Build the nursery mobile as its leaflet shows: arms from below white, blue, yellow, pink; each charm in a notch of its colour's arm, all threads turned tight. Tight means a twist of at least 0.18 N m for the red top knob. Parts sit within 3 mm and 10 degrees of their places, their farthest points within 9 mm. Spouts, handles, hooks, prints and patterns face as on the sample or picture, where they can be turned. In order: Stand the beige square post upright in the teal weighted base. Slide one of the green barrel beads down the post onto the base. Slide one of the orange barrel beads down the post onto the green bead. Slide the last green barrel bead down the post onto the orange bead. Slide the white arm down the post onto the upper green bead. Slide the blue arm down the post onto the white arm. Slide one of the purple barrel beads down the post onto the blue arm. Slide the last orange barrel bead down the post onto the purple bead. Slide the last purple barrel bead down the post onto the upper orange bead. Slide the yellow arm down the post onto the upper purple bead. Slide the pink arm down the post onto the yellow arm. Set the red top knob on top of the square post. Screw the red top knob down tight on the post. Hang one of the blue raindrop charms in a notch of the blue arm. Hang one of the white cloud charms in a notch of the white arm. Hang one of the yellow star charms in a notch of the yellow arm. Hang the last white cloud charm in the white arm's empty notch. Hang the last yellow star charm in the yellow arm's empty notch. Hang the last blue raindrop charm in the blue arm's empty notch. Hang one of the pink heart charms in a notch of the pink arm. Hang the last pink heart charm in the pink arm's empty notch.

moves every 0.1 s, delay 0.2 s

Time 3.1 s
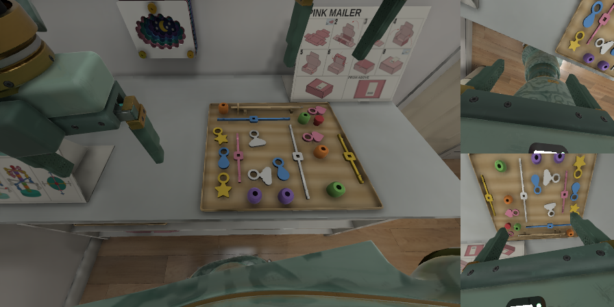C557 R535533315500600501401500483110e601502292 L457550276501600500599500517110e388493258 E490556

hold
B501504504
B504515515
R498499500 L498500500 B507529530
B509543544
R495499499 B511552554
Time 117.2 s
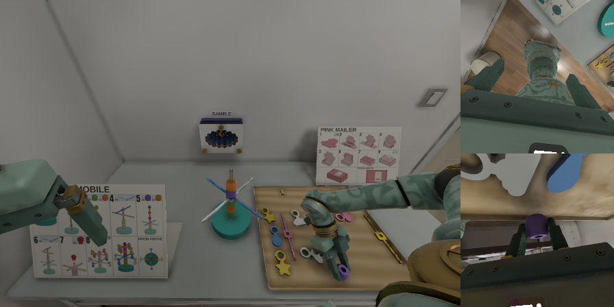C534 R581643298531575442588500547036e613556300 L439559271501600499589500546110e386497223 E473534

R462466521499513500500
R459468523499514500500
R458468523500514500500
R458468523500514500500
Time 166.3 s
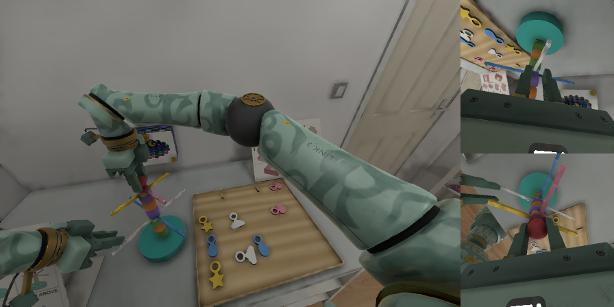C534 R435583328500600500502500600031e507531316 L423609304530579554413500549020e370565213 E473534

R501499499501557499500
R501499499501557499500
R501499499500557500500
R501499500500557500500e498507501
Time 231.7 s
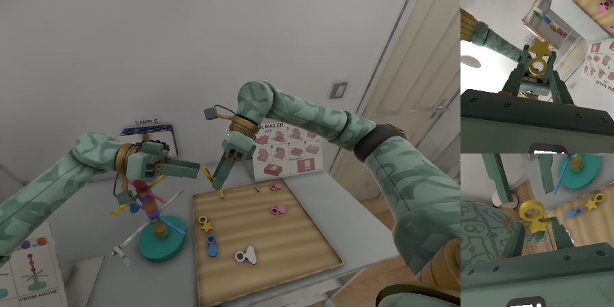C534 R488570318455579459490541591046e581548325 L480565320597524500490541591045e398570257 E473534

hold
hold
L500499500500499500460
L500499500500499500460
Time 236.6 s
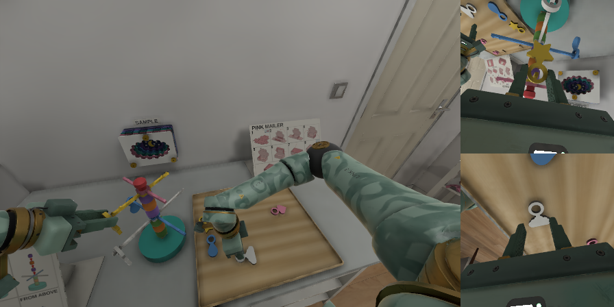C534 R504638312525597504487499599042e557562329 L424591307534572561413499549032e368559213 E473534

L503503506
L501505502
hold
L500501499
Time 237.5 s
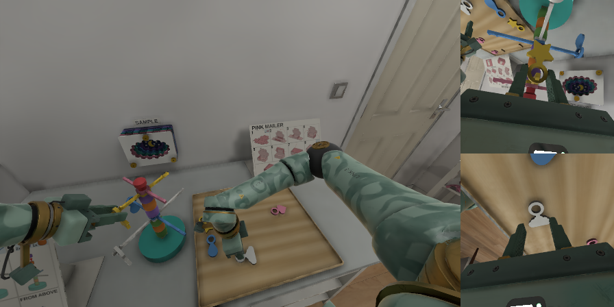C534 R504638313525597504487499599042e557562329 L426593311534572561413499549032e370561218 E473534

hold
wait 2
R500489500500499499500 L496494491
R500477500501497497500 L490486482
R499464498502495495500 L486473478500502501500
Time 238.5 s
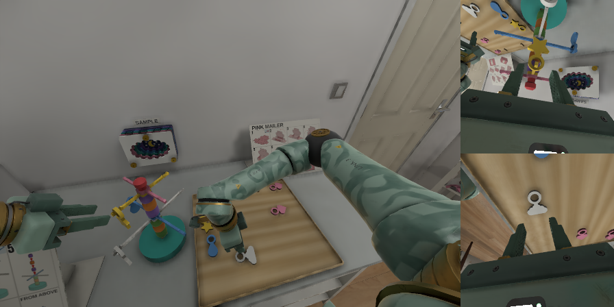C534 R504624312531595508480498598042e554552331 L421583304535572560414498552045e367555210 E473534

R499445499502492492500 L486448484497509502500
R499450498501492492500 L487452485497508501500
R499456499501493493500 L488458488497507501500
R499467500501495495500 L491468491498505501500
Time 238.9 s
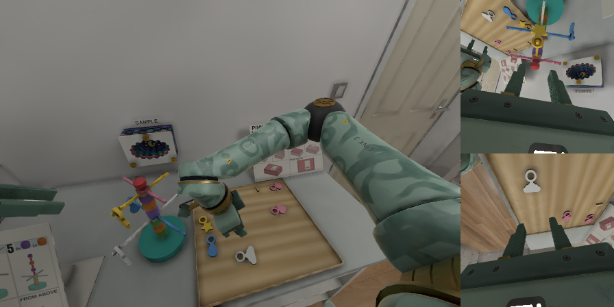C534 R504601312540590516468498595042e547534330 L414562297540575552421499561040e366545207 E473534

R500477500501497497500 L495478494499504501500e501486501
R500488500 L498488497
L499495499
hold
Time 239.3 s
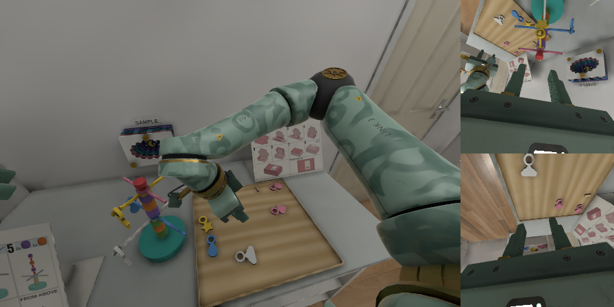C534 R503586311545587520460499592042e544520327 L410547293543577547426500568040e366538207 E473534

hold
R501500499
hold
R500503500 L500503500
R500508500e498504501 L500508500e498512503
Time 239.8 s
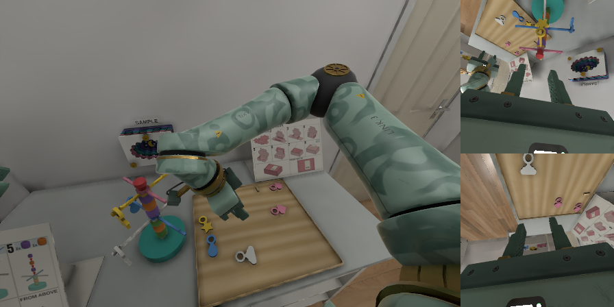C534 R503585311545587520461499592042e544520327 L410547293543577547426500568040e366538207 E473534

R500513500e497508501 L500514500499500500500e498520505
R500518500e496511502 L500519501e497523505
R500522501500500500500e495514503 L500523501e497523503
R500523500e495517504 L500523500e496525501
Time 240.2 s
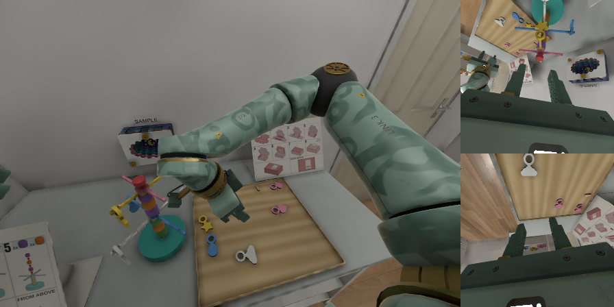C534 R504586311545587520461499592042e544520327 L410548292543578546426500568040e366539208 E473534

R500521499e496518504 L500521499e496524502
R500522500e496519505 L500522500e496526503
R500522500e496520505 L500522500e496526504
R500521500e496520506 L500521500e496525504
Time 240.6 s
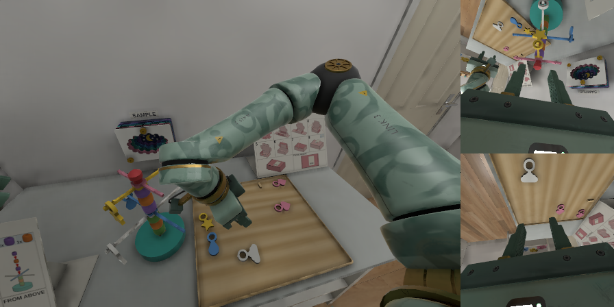C534 R505587308545587520460499592042e544519326 L411549289543578546426500568040e366543206 E473534

R500521500499500500500e497520506 L500521500500500499500e496525504
R500521500e496521506 L500522500e496526504
R501523500e495522507 L500524500e496527503
R501520499e496520506 L500520499e496523504
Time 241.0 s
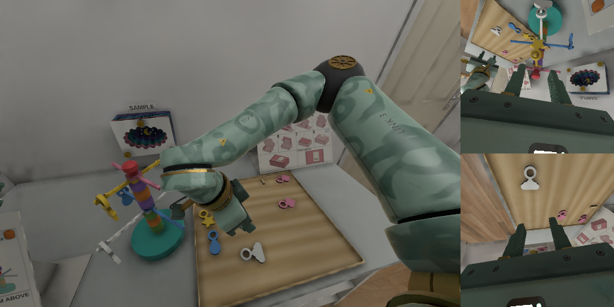C534 R507587305545587520460500592042e544517324 L413549286543578546426501568040e367542204 E473534

R500521499e495521507 L501520499e496523504
R500522500e495522507 L501521499e496525505
R500522500e495522507 L500522500e496525504
R500520500e495520507 L500520500e496523504
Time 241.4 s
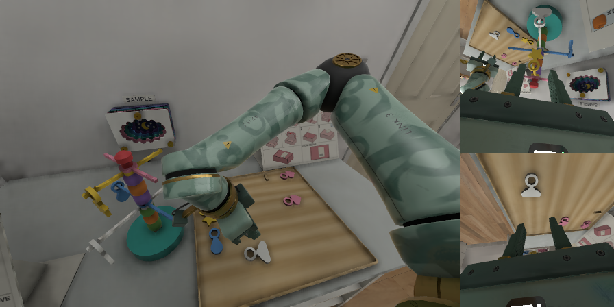C534 R509587301545587520461500592042e545516323 L415549282543578546426501568040e367543201 E473534

R501518499e495520507 L501519499e496522504
R501520499e495521507 L501520499e496524504
R500519500e495519507 L500519499e496522504
R500520499e494520507 L500520499e496523504
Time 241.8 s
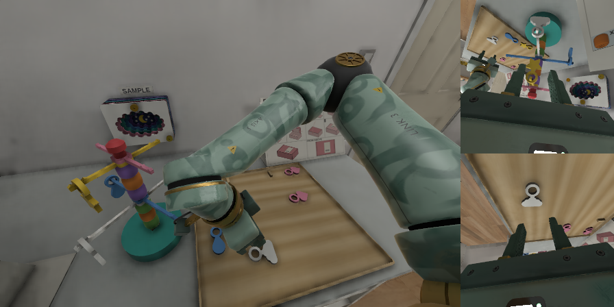C534 R511587296545587520460500592042e545516322 L417549278543578546426501568040e367544199 E473534

R501519499e494520507 L501519498e496523505
R501515499501500500500e495517506 L501515498e496522507
R501510499e496513505 L501510498e496518507
Re498505502 L501504498501500500500e498511504
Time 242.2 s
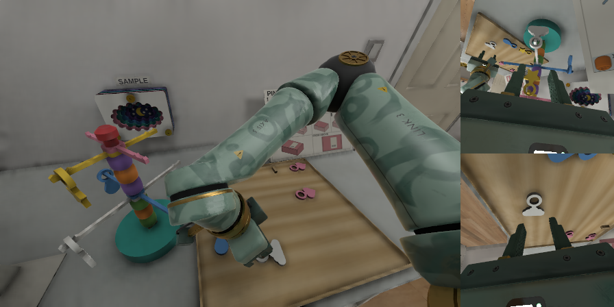C534 R514586291545587520461500592042e545516321 L420548273543578546426501568040e368546196 E473534

R501501499 L501500498
hold
hold
hold
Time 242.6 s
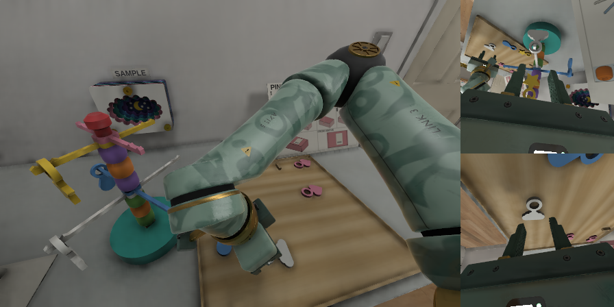C535 R515583289545587521461499592042e546513319 L421545270543577547426500567040e368545195 E473534

R500502500
R503510501
R506520502
R507526503
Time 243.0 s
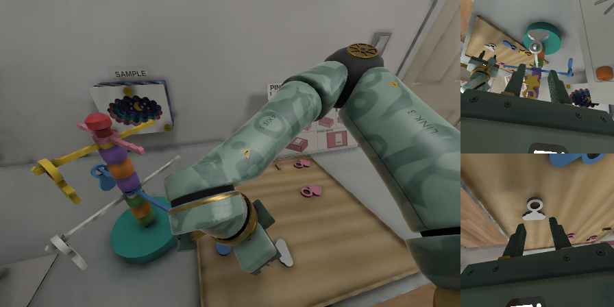C534 R515584289545587520461499592042e545514320 L421545271543577547426500568040e368545195 E473534

R507526503
R505522502
R503516501
R501508500
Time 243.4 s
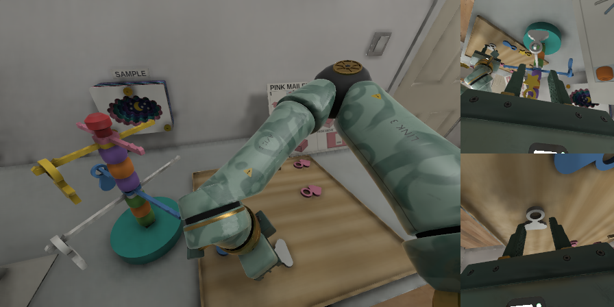C534 R518595291546587520461499592042e545521322 L421545270543577547426500568040e368545195 E473534

hold
hold
R501500499500499500460
R501500500500500500460
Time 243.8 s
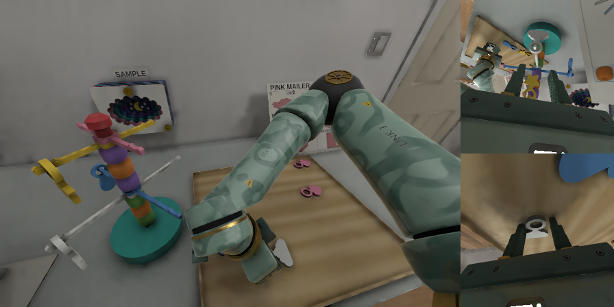C534 R518598291545587520461499592042e545522323 L421545271543577547426500568040e368545195 E473534

R500500500500500500467
hold
hold
hold
R500488500 L494500497
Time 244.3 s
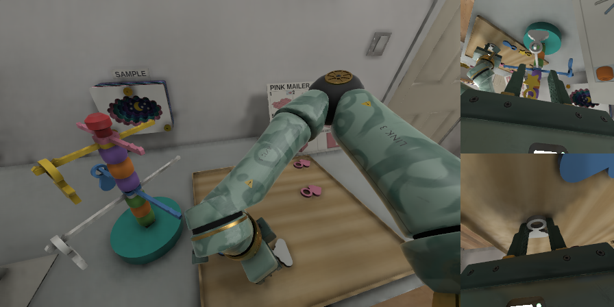C534 R518598291545587521460499592032e545522323 L421545271543577547426500568040e368545195 E473534

R500477502499499502500 L487500493500500501500
R501475511496497506500 L481499489
R502481521493495510500 L480499489
R500487526491493513500 L483500492
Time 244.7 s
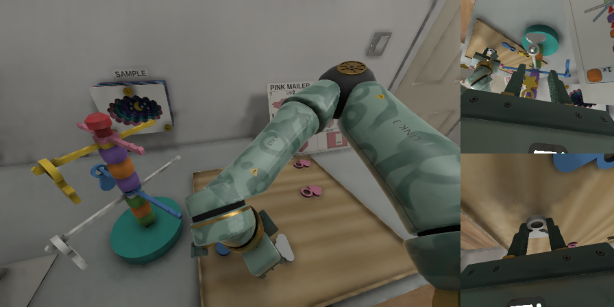C534 R518592292543588520459499591032e548519322 L417546269543578546426500568040e368545192 E473534

R495491526491492515500 L488500494499501501500
R489492524491491515500 L493500496
R485493522491492515500 L498500498
R482492520490492515500
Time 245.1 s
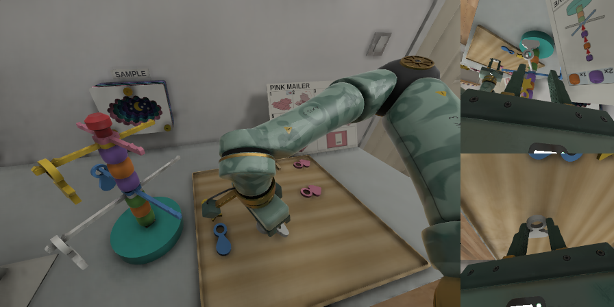C534 R517587303523597511449502586032e569517320 L411545265543578546427500568040e368544185 E473534

R480492520490492515500
R479492519490492515500
R479491519491492515500
R479491519491492516500
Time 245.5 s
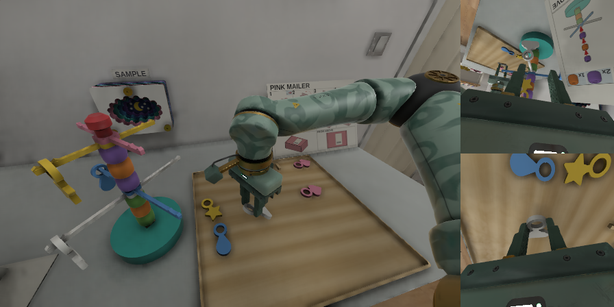C534 R509583312501600498439502579032e580522318 L410546265542578545427500568040e368544185 E473534

R478491518490492516500
R478490518490492515500
R477490518490492515500
R476490517490492515500
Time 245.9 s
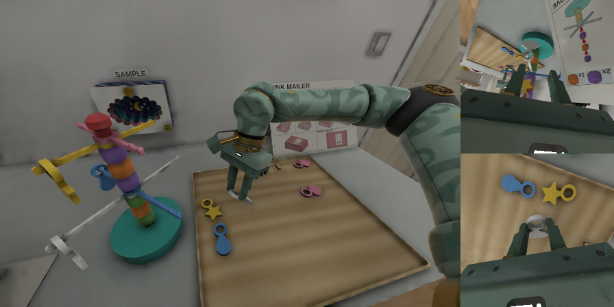C534 R499579321478596480428498570032e583528319 L410546265542578545427500568040e368544185 E473534

R476489517490492515500
R476489517491492516500
R475489516491492516500
R475489516490492515500
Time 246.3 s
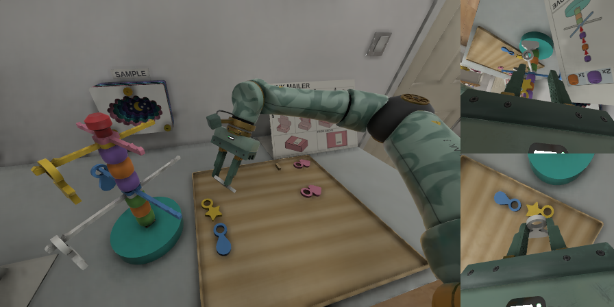C534 R488574328461585463421491561032e578533322 L410546265542578545427500568040e368544185 E473534

R474488515490492515500
R473488515490492515500
R473488515490492515500
R474488514491493514500
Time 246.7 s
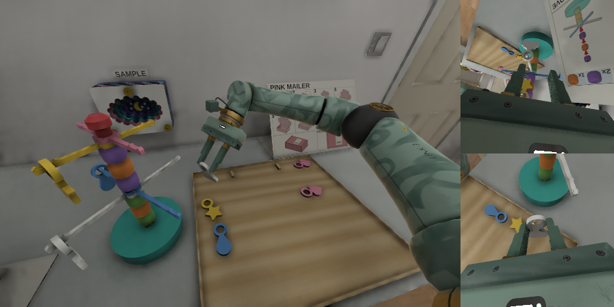C534 R479570334451570448418483554032e570537324 L410546265542578545427500568040e368544185 E473534

R476489512492494513500
R482492509494495510500
R488495507496497507500
R494497503
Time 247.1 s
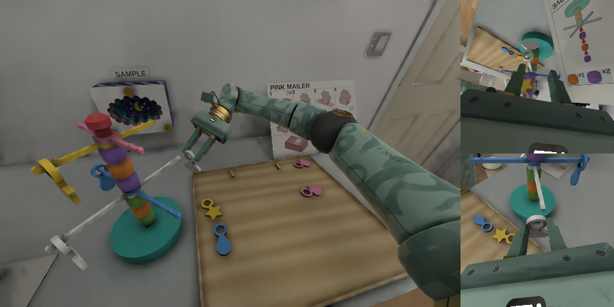C534 R467565340445551434417472548032e550541326 L410546265542578545427500568040e368544185 E473534

hold
R500499499500500500500
hold
hold
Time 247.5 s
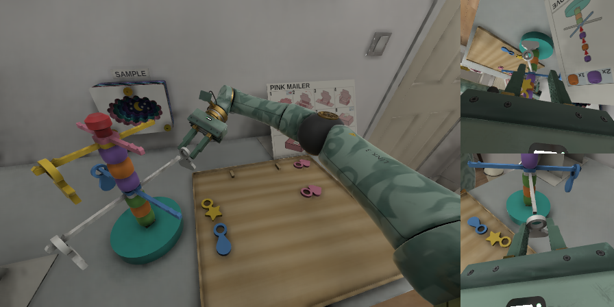C534 R466564341444548432417471548032e547542326 L410546265542578545427500568040e368544185 E473534

R498499494
R495498488501500501500
R493498486
R493499487
